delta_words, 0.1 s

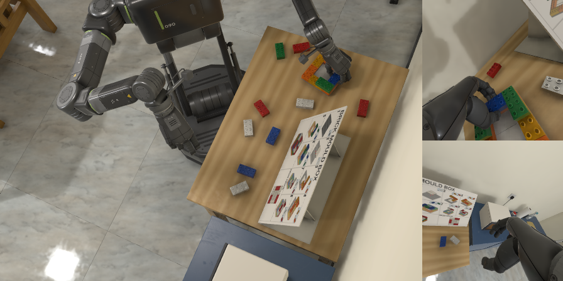R -272 1353 498, 0 100 0, 51 0 -86, 54, tips 15 12 124, 23 81 125, 6 81 125, -10 40 66, -22 39 59. L 208 1758 859, 2 100 -4, -76 4 65, 25, tips 14 -26 124, 22 -66 125, 5 -66 125, -11 -43 56, -22 -42 51. Base. Camera 1801, -14 93 34, 99 15 0

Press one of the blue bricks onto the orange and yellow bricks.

R right 1 tipaway 0 close 1t500500500i500500500m500500500r500500500l500500500 L left 2 down 13 away 1 tipleft 1 close 14t505465486i498519493m500517493r500500500l500500500 B500500500
